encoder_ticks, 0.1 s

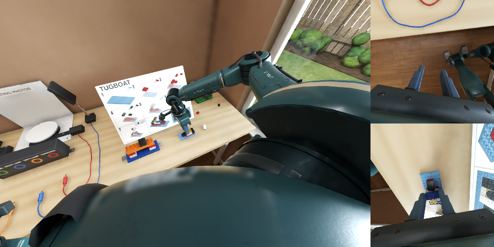R joints 79 50 -109 97 -96 78 -30, 399 -289 823, -21 -13 -97, 96 -21 -18, 31. L joints 94 77 -124 132 70 -67 -153, 295 299 869, 0 -2 -100, -52 -85 2, 38. Torso joints 430. Base. Head -38 51. Camera 89 -46 1352, 50 -39 -77, -61 -79 0
2950,2620,807,3151,951,2935,1709,31,3118,2920,634,3546,2847,1291,309,38,430,0,0,2048,1619,2623

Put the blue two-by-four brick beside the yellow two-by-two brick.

2949,2634,810,3166,943,2920,1717,0,3118,2920,635,3546,2847,1291,309,38,429,0,0,2048,1619,2623
